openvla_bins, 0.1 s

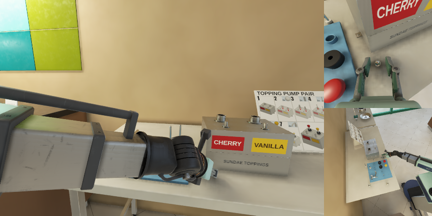R 149 210 500, 47 46 76, 81 11 -57, 40. Base. Camera 1100, 1 -98 -19

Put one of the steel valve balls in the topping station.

128 128 128 128 128 128 31 128 128 128
